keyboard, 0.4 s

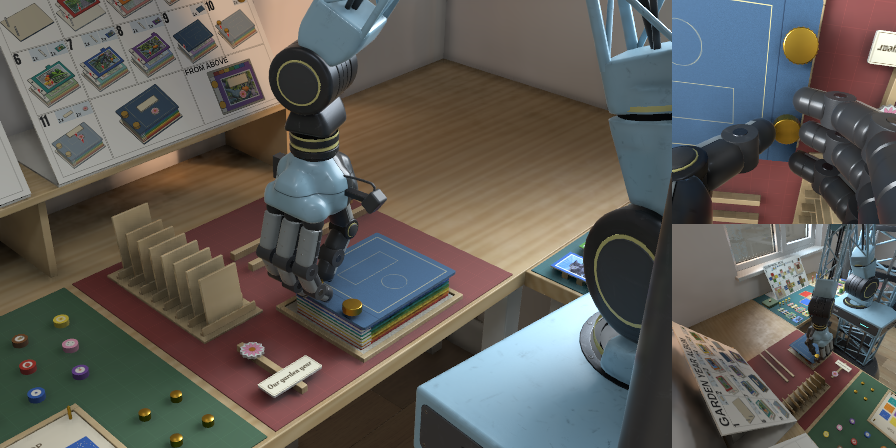R -28 675 1034, -1 100 0, -65 -1 -76, 19, tips 0 -19 175, 30 15 177, 0 23 179, -30 16 177. Camera 747, 0 50 86, 100 0 0

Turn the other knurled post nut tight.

> s1 e34 x15 middle 0 -1 0 ring 0 -1 0
